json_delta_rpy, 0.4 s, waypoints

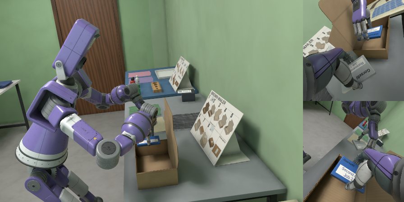R 442 -47 138, 1 1 -100, -1 100 1, 72, tips 15 5 124, 21 92 126, 4 92 125, -12 92 121. L 441 157 137, 0 0 -100, -71 70 0, 72, tips 16 -4 125, 21 -91 126, 4 -91 125, -12 -91 121. Base. Camera 424 -1307 779, 4 94 -33, 99 -7 -9

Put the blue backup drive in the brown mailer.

{"right": {"position": {"x": 0.4, "y": -0.4, "z": 0.4}, "grip": 0.60, "thumb": {"thumb_x": -0.4, "thumb_y": 32.2, "thumb_z": -4.4}, "index": {"index_x": -0.6, "index_y": -17.7, "index_z": 0.0}, "middle": {"middle_x": -0.4, "middle_y": -10.9, "middle_z": -0.8}, "ring": {"ring_x": -0.3, "ring_y": -5.4, "ring_z": 0.2}}, "left": {"position": {"x": -0.5, "y": 0.2, "z": 0.6}, "rotation": {"roll": 0.0, "pitch": -0.1, "yaw": 0.8}, "grip": 0.60, "thumb": {"thumb_x": -2.0, "thumb_y": -32.0, "thumb_z": -4.0}, "index": {"index_x": -0.9, "index_y": 16.8, "index_z": 0.2}, "middle": {"middle_x": -0.2, "middle_y": 11.6, "middle_z": -1.0}, "ring": {"ring_x": 0.5, "ring_y": 5.6, "ring_z": 0.1}}, "base": {"forward": 0.0, "left": -57.6, "turn_left": 0.0}}
